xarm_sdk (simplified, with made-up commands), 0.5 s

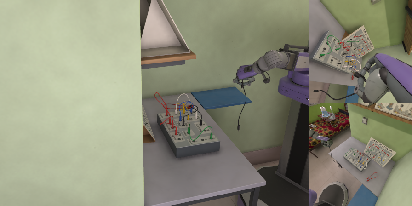R 554 -48 1186, -38 -34 -86, 65 -76 0, 0, tips 17 39 104, 19 58 103, 7 32 70, -8 28 64, -17 31 56. Base. Camera 1866 964 1928, -53 -71 -47, -80 60 0
arm.set_servo_cartesian([554.2, -47.8, 1185.8, 179.8, 30.6, 40.8])
arm.set_gripper_position(0)
arm.move_thumb(17.3, 38.9, 103.6)
arm.move_index(19.0, 58.1, 103.1)
arm.move_middle(6.9, 32.4, 70.3)
arm.move_ring(-8.1, 28.5, 64.3)
arm.move_little(-16.8, 31.3, 56.4)
base.move(0.0, 0.0, 0.0)

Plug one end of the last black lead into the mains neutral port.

arm.set_servo_cartesian([648.2, 46.8, 1184.2, 180.3, 30.4, 49.1])
arm.move_thumb(20.5, 56.1, 92.1)
arm.move_index(22.9, 43.2, 93.1)
arm.move_middle(6.9, 32.4, 70.2)
arm.move_ring(-7.7, 28.2, 63.1)
arm.move_little(-16.0, 31.4, 57.1)
